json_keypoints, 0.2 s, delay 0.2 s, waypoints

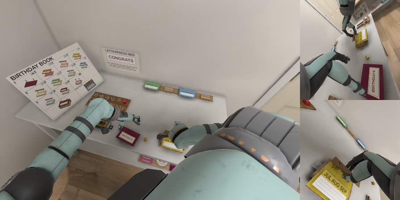R 212 -353 871, -1 0 -100, 55 -84 -1, 14, tips 13 25 105, 18 52 105, 4 53 105. L 379 -193 904, 0 0 -100, 34 94 0, 81, tips 13 10 103, 18 -89 104, 3 -90 105. Base. Head -40 49. Camera 63 -53 1498, 49 -42 -76, -64 -77 1
{"right": {"points": [212.8, -353.9, 991.4, 202.7, -339.2, 871.5, 221.4, -367.7, 871.3], "thumb": [12.8, 25.5, 104.6], "index": [17.9, 51.8, 105.3], "middle": [3.6, 52.5, 105.4]}, "left": {"points": [379.2, -193.2, 1023.9, 396.4, -145.8, 903.9, 362.3, -240.5, 903.9], "thumb": [12.7, 10.3, 103.3], "index": [17.8, -89.0, 104.3], "middle": [3.4, -89.5, 105.3]}, "base": [0.0, 0.0, 0.000], "head": [-0.698, 0.850]}

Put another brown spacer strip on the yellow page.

{"right": {"points": [212.8, -354.4, 983.2, 206.3, -345.3, 863.2, 217.6, -362.6, 863.1], "thumb": [13.6, 32.8, 102.8], "index": [17.6, 47.0, 104.1], "middle": [3.7, 51.0, 105.6]}, "left": {"points": [379.1, -193.6, 1024.2, 396.2, -146.3, 904.2, 362.1, -240.9, 904.2]}, "base": [0.2, 0.1, 0.000], "head": [-0.685, 0.852]}
